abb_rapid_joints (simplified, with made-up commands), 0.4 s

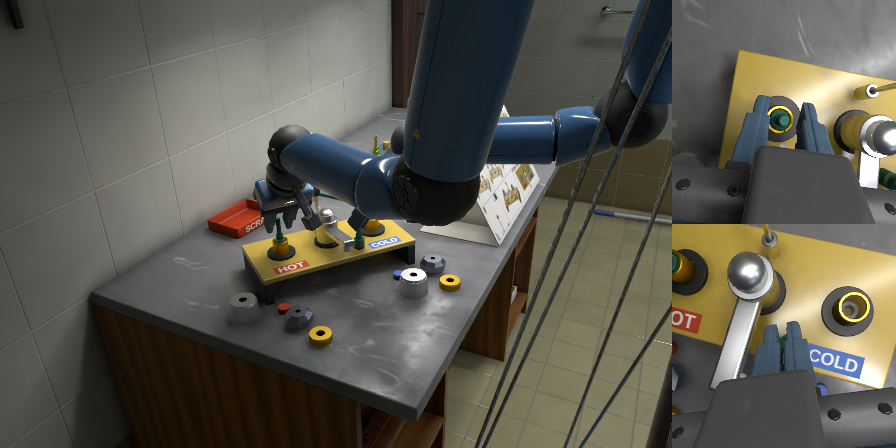R joints -37 4 84 -19 -57 34, 507 30 116, 56 9 -82, 15 -99 0, 7. L joints -4 6 83 7 -55 -13, 593 157 127, 55 -14 -82, -25 -97 0, 28. Torso joints 845. Base. Camera -235 653 601, 71 -54 -45, -63 -78 -5
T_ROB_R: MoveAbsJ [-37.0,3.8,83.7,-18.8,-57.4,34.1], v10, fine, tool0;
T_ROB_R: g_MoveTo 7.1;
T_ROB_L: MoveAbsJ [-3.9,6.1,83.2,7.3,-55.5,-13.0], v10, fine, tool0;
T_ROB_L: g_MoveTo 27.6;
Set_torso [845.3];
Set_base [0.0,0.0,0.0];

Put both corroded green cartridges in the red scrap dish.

T_ROB_R: MoveAbsJ [-36.8,4.3,81.1,-18.8,-55.9,34.4], v30, fine, tool0;
T_ROB_R: g_MoveTo 0.0;
T_ROB_L: MoveAbsJ [-3.8,6.5,82.6,7.4,-55.4,-13.1], v10, fine, tool0;
Set_torso [844.4];
Set_base [-0.2,0.0,0.0];
